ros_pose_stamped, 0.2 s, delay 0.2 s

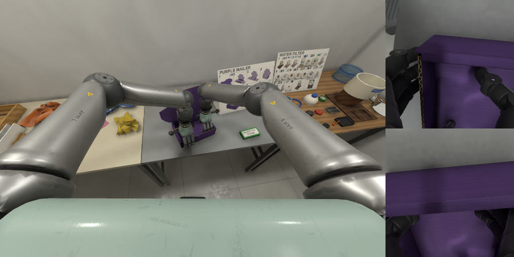R 628 -73 840, -1 0 -100, -91 -42 1, 64, tips 0 -41 145, 23 42 146, 0 41 146, -23 41 146. L 511 45 860, -8 3 -100, 90 43 -6, 65, tips 0 42 145, 23 -41 147, 0 -41 147, -23 -41 147. Base. Head 0 56. Camera 124 0 1553, 56 0 -83, 0 -100 0
right_pose: {position: {x: 0.6278, y: -0.0728, z: 0.8399}, orientation: {x: 0.842, y: -0.539, z: -0.002, w: 0.003}}
right_gripper: {position: 0.0643}
right_thumb: {thumb_x: 0.0000, thumb_y: -0.0410, thumb_z: 0.1445}
right_index: {index_x: 0.0230, index_y: 0.0415, index_z: 0.1461}
right_middle: {middle_x: 0.0000, middle_y: 0.0410, middle_z: 0.1462}
right_ring: {ring_x: -0.0230, ring_y: 0.0410, ring_z: 0.1461}
left_pose: {position: {x: 0.5111, y: 0.0454, z: 0.8599}, orientation: {x: -0.533, y: -0.845, z: 0.010, w: 0.042}}
left_gripper: {position: 0.0652}
left_thumb: {thumb_x: 0.0000, thumb_y: 0.0420, thumb_z: 0.1447}
left_index: {index_x: 0.0230, index_y: -0.0411, index_z: 0.1466}
left_middle: {middle_x: 0.0000, middle_y: -0.0409, middle_z: 0.1467}
left_ring: {ring_x: -0.0230, ring_y: -0.0409, ring_z: 0.1469}
base: {forward: 0.0000, left: 0.0000, turn_left: 0.000}
head: {pan: 0.003, tilt: 0.976}

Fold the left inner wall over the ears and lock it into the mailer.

right_pose: {position: {x: 0.6271, y: -0.0744, z: 0.8248}, orientation: {x: 0.842, y: -0.539, z: -0.004, w: 0.004}}
right_gripper: {position: 0.0689}
right_thumb: {thumb_x: 0.0000, thumb_y: -0.0450, thumb_z: 0.1445}
right_index: {index_x: 0.0230, index_y: 0.0416, index_z: 0.1462}
right_middle: {middle_x: 0.0000, middle_y: 0.0404, middle_z: 0.1465}
right_ring: {ring_x: -0.0230, ring_y: 0.0412, ring_z: 0.1471}
left_pose: {position: {x: 0.5032, y: 0.0678, z: 0.8513}, orientation: {x: -0.531, y: -0.844, z: 0.014, w: 0.078}}
left_gripper: {position: 0.0657}
left_thumb: {thumb_x: 0.0000, thumb_y: 0.0426, thumb_z: 0.1449}
left_index: {index_x: 0.0230, index_y: -0.0414, index_z: 0.1467}
left_middle: {middle_x: 0.0000, middle_y: -0.0412, middle_z: 0.1467}
left_ring: {ring_x: -0.0230, ring_y: -0.0412, ring_z: 0.1469}
base: {forward: 0.0000, left: -0.0001, turn_left: -0.001}
